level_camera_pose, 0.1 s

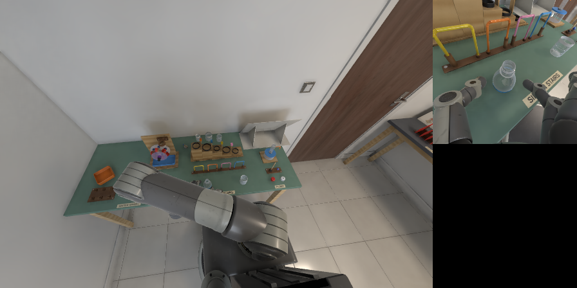R -77 958 388, 47 58 67, 86 -11 -50, 77, tips 0 -51 176, 30 124 157, 0 49 178, -30 125 157. Base. Camera 999, 0 79 62, 100 0 0
R481740347547558567586489450077t500500500i500500500m500500500r500500500 B500500500

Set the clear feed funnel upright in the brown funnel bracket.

R483742350547558567586489450078
